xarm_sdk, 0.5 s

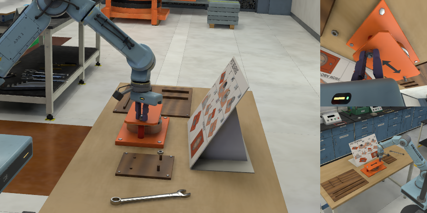R 561 180 84, 1 0 -100, -86 51 -1, 16. Base. Camera 770 -1450 641, -8 95 -30, 99 10 4
arm.set_servo_cartesian([560.6, 180.4, 83.7, -179.5, 0.1, -120.6])
arm.set_gripper_position(193)
base.move(0.0, 0.0, 0.0)

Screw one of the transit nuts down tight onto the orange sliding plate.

arm.set_servo_cartesian([567.7, 184.6, 84.5, -179.5, 0.7, -185.9])
arm.set_gripper_position(0)
base.move(0.0, -0.1, 0.0)
